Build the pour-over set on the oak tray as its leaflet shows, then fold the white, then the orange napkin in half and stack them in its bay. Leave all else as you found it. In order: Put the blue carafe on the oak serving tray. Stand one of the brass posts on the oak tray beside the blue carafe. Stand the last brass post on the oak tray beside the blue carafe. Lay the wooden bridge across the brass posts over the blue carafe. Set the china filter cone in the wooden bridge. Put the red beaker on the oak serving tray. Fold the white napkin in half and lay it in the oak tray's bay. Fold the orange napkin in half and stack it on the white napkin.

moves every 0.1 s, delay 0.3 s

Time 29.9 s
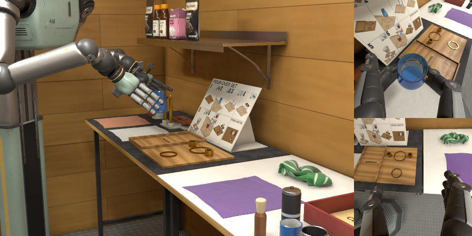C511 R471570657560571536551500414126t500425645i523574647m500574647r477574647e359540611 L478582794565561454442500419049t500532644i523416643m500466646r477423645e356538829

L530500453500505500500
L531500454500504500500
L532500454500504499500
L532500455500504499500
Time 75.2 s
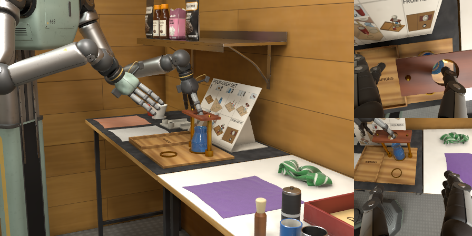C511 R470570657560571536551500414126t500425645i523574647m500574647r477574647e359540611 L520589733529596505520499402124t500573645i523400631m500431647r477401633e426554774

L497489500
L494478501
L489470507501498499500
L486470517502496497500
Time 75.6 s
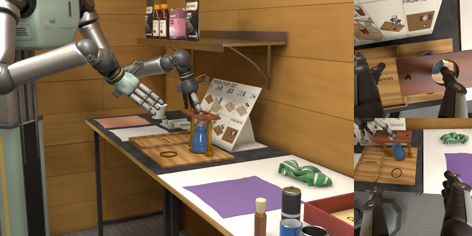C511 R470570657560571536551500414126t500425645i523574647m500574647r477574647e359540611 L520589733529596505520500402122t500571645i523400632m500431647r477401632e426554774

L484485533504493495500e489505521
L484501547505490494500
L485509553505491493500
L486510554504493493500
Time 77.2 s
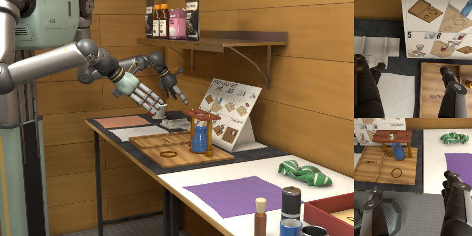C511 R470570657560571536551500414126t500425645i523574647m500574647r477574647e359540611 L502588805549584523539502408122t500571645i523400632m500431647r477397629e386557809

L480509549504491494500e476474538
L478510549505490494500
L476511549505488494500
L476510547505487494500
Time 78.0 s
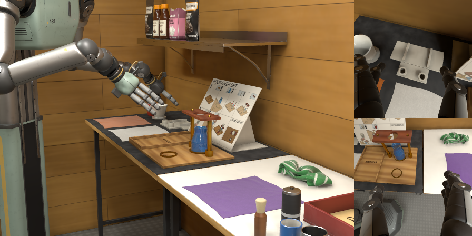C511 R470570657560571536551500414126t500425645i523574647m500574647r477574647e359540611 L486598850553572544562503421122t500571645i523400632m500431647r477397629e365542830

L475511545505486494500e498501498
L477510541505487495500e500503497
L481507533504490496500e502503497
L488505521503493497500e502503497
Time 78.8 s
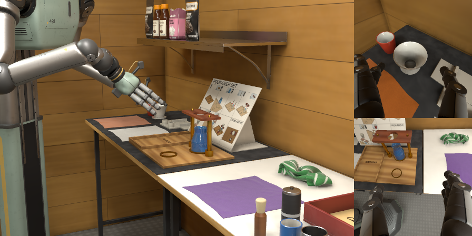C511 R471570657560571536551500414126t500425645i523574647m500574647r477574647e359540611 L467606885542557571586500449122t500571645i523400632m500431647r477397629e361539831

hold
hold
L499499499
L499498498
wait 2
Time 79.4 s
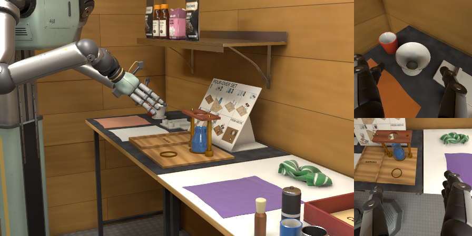C511 R471570657560571536551500414126t500425645i523574647m500574647r477574647e359540611 L466607886542556571586501449122t500571645i523400632m500431647r477397629e361540830

hold
L501504505t500497500i500497497m500503500
L504508510t500495500m500505500
L506509513
L507510514t500498501i500497497m500503501
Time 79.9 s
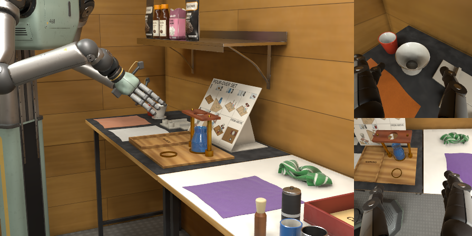C511 R471570657560571536551500414126t500425645i523574647m500574647r477574647e359540611 L466606886542556571586501449122t500571645i523400632m500431647r477397629e361540830

L508510515t500492502i500499499m500513503r500504503e515503503
L507510514t500500499i500497497m500501500r500501500e515502504
L506509512t500497500i500497497m500505500r500500501
L504507509t500491501i500499499m500514500r500503503
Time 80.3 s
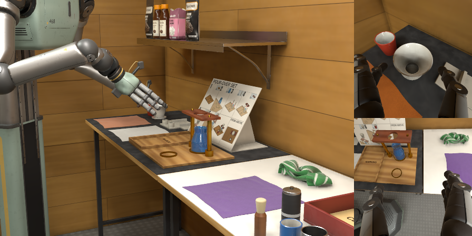C511 R471570657560571536551500414126t500425645i523574647m500574647r477574647e359540611 L469611891542556571586501449113t500566645i523401632m500436647r477397629e365542830

L502503506t500500499i500496496m500499499r500498499
Lt500503499i500496496m500492499
L499499499i500496496m500488498
hold
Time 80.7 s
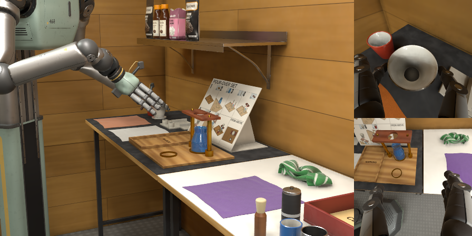C511 R471570657560571536551500414126t500425645i523574647m500574647r477574647e359540611 L472615896542556571586501449101t500563646i523402633m500444648r477399630e371543831

hold
hold
Lt500492500i500494495m500503500
Lt500493500m500505500
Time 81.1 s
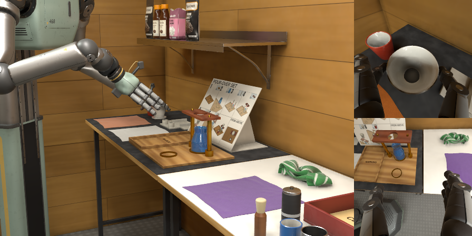C511 R471570657560571536551500414126t500425645i523574647m500574647r477574647e359540611 L472615897542556571586501449110t500565645i523403634m500437647r477397629e371543831

Lt500495500m500505500
Lm500505500
Li500499499m500505500
Lt500499500m500505500
Lt500498500m500505500
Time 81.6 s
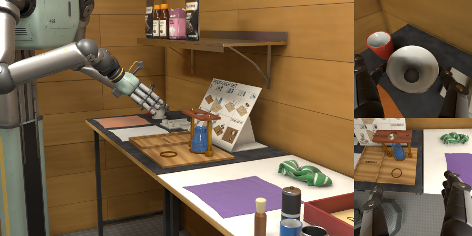C511 R471570657560571536551500414126t500425645i523574647m500574647r477574647e359540611 L472615897542556571586501449101t500559645i523398630m500441646r477397629e371543831

Lt500497500m500506500
Lt500496500m500506500
Lm500506500
Lt500496499m500500501
Lt500496500
Lt500496500m500499500
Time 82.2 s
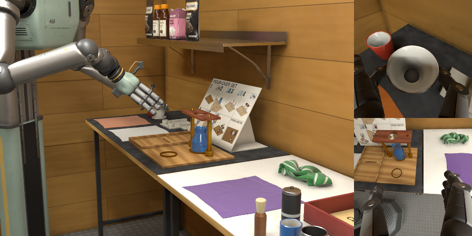C511 R471570657560571536551500414126t500425645i523574647m500574647r477574647e359540611 L472615897542556571586501449091t500557645i523397629m500449646r477397629e371543831

Lt500496500m500499500
Lt500496500
hold
Lt500499500i500501500m500505500
Lt500493500i500503503m500515500r500503502
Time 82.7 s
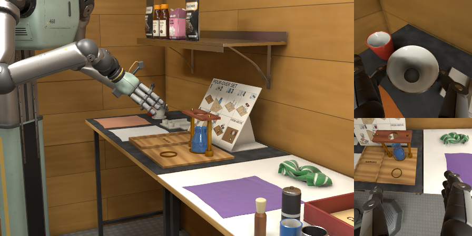C511 R471570657560571536551500414126t500425645i523574647m500574647r477574647e359540611 L472615897542556571586501449086t500551645i523397629m500447647r477397629e371543831

Lt500487500i500506505m500524499r500506505
Lt500484499i500506505m500524498r500506505
L499493499t500482499i500507506m500524498r500506505
L499483498i500506505r500506505
L500474494i500504503r500507505e490493505
L500470487r500507505e489492505
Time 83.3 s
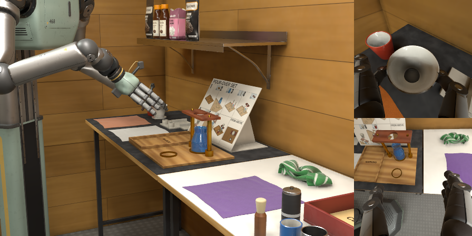C511 R471570657560571536551500414126t500425645i523574647m500574647r477574647e359540611 L472615897542556571586501449081t500550645i523406637m500451647r477403634e371543831

L501471476e489494503
L502476463500502499500i500502501r500505503e491496501
L503480454500505500500e490495502
L504484448500510500500e489493503
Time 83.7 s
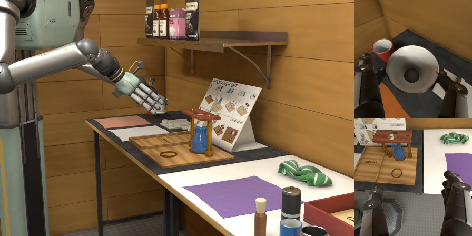C511 R471570657560571536551500414126t500425645i523574647m500574647r477574647e359540611 L473605893542556571586501449081t500550645i523410639m500451647r477410639e367540832

L503489447500515500500i500502501r500503501e486491503
L503492447500519499500i500504502r500503501e484488504
L503493447500521499500r500503502e485487506
L503494446500522500500i500504502r500505502e488487507
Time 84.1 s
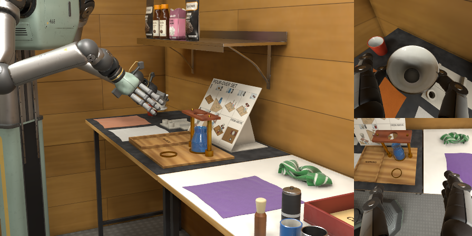C511 R471570657560571536551500414126t500425645i523574647m500574647r477574647e359540611 L475598872549557566580500440081t500550645i523412640m500451647r477414642e362538833

L503494447500521500500i500504502e491487508
L503494447500521500500i500504502r500502501e495487509
L503494447500521500500i500504502r500502501e498489509
L503494447500521500500e501490509
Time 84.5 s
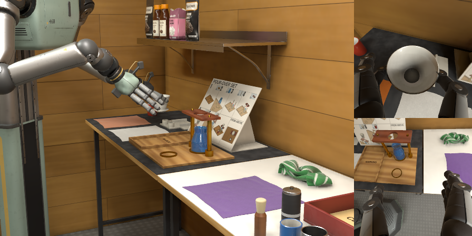C511 R470570657560571536551500414126t500425645i523574647m500574647r477574647e359540611 L476595849567556548558501419081t500550645i523416642m500451647r477419644e356533836

L504494448499520499500e504493509
L504493447499519499500e507495508
L504492446500518500500e510499507
L504492447500517500500e513501505
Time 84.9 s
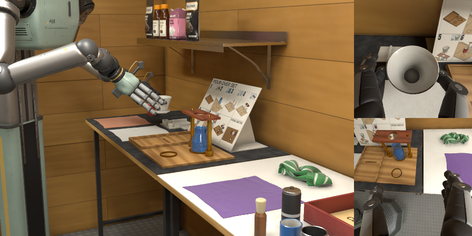C511 R471570657560571536551500414126t500425645i523574647m500574647r477574647e359540611 L478593825578556526531501405081t500549645i523420644m500451647r477422645e355528839

L505492447499517500500
L505491447499516500500
L505491447500515500500
L505491448500513500500
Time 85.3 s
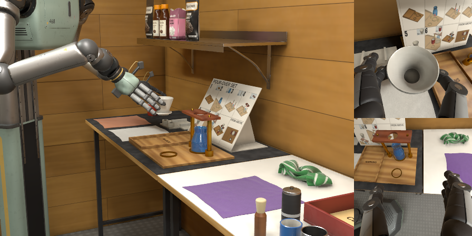C511 R471570657560571536551500414126t500425645i523574647m500574647r477574647e359540611 L481590801583556504505501400081t500549645i523420645m500451647r477422645e359528842

L505490447499513500500e521516493
L504490448499512500500e522517491
L505489447500512500500e523519487
L505489446500512500500e524520484
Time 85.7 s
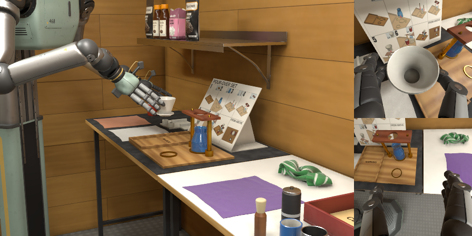C511 R471570657560571536551500414126t500425645i523574647m500574647r477574647e359540612 L483587778581557486483500401081t500549645i523420645m500451647r477422645e366533840

L505489447499512500500e525520482
L505490447499512500500e526520480
L505491448500511500500e528518479
L506491446500512500500
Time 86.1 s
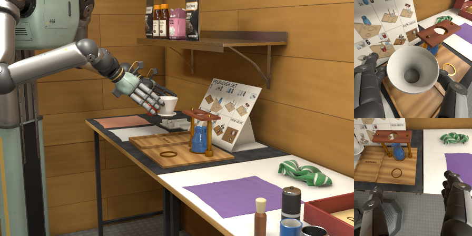C511 R471570657560571536551500414126t500425645i523574647m500574647r477574647e359540611 L486583754578557472466500406081t500549645i523420645m500451647r477422645e375541834

L507493448500513500500
L507496452499513500500
L507499459499512500500
L505500469499510500500
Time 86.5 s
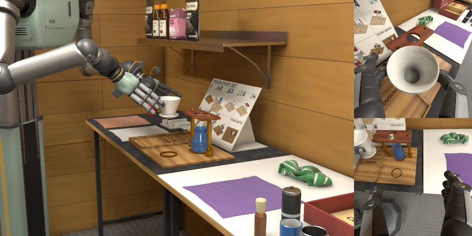C511 R471570657560571536551500414126t500425645i523574647m500574647r477574647e359540611 L489579731572557459450501413081t500549645i523420645m500451647r477422645e387549825

L502500483500506500500
L500500494500503500500
hold
hold
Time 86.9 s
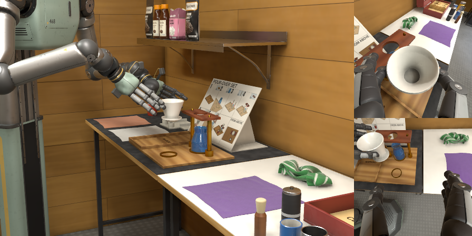C511 R471570657560571536551500414126t500425645i523574647m500574647r477574647e359540611 L492579714564556448437500422081t500549645i523420645m500451647r477422645e398554816

hold
hold
hold
L499498502
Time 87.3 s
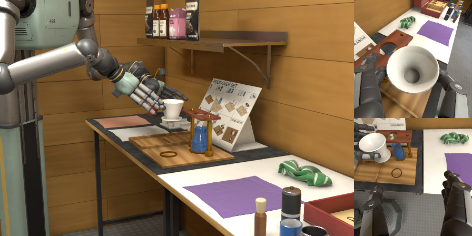C511 R470570657560571536551500414126t500425645i523574647m500574647r477574647e359540611 L492580713563557447436500423081t500549645i523420645m500451647r477422645e399554815

hold
hold
hold
L503490501500500499500
L509480501500500498500e513498500
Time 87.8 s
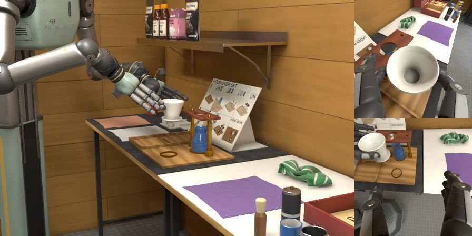C511 R471570657560571536551500414126t500425645i523574647m500574647r477574647e359540611 L492580714563557447436500423081t500549645i523420645m500451647r477422645e399554815

L516474502500500497500e519497499
L522474503501500498500
L527482504501500499500
L531493504500500499500
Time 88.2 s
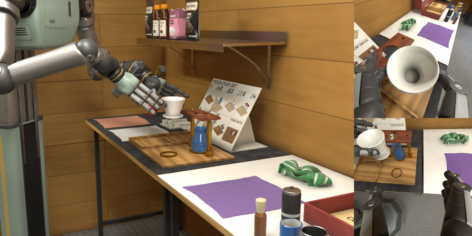C511 R470570657560571536551500414126t500425645i523574647m500574647r477574647e359540611 L494576714564556447436501423081t500549645i523420645m500451647r477422645e401553815

L534498504
L533500504
L530502504
L524505504e517496494
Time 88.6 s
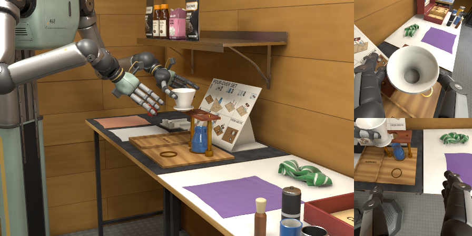C511 R471570657560571536551500414126t500425645i523574647m500574647r477574647e359540611 L506569715565555448436503423081t500549645i523420645m500451647r477422645e410552813

L514507503e510497497
L505510502e503500498
L500511501e500502498
L498509500e499501498
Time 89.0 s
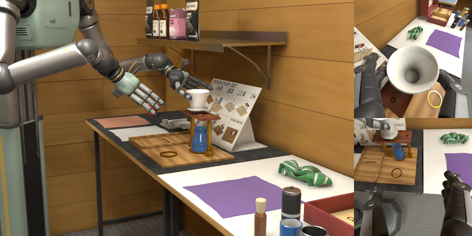C511 R471570657560571536551500414126t500425645i523574647m500574647r477574647e359540611 L519570717565555448436503423081t500549645i523420645m500451647r477422645e419551809

L499505500
hold
hold
L499500501
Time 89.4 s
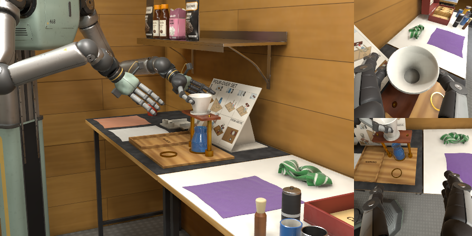C511 R470570657560571536551500414126t500425645i523574647m500574647r477574647e359540611 L521575717566554448436503423081t500549645i523420645m500451647r477422645e418551809

Lt500488500i500501500m500519499
Lt500496500m500506500
Lt500501500i500499500m500499500
Li500499500
Lt500501500m500499500
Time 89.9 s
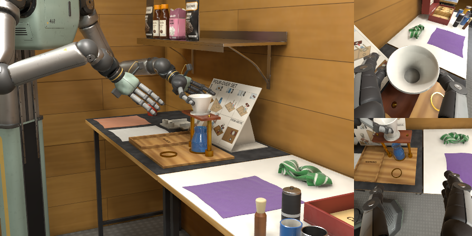C511 R470570657560571536551500414126t500425645i523574647m500574647r477574647e359540611 L521575717566554448436503423080t500549645i523421645m500451647r477422645e418551809

Lt500501500
Lt500504500m500497500
Lt500511501i500493496m500491500r500492496
Lt500514501i500487492m500486500r500486492
L499499500t500514500i500483489r500483489
Li500487491r500487491
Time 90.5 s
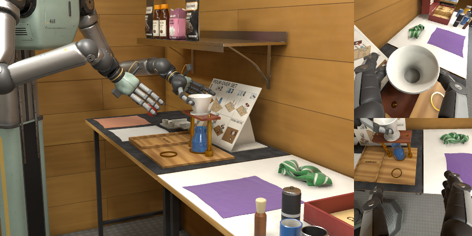C511 R471570657560571536551500414126t500425645i523574647m500574647r477574647e359540611 L521575717566555448436503423086t500552645i523420645m500448647r477422645e418551809

Li500489492r500489492
Li500493494r500491494
Lt500500499i500495496r500495496
Lr500497497
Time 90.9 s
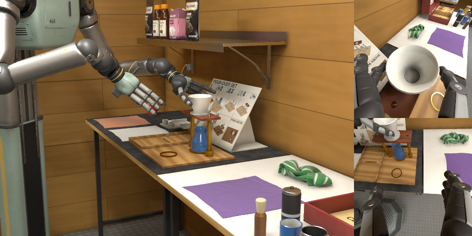C511 R471570657560571536551500414126t500425645i523574647m500574647r477574647e359540611 L521575717566555448436503423113t500566645i523404634m500435647r477405635e418552809

Li500497497
L498498501i500498498r500498499
L493492506
L486485512i500498498
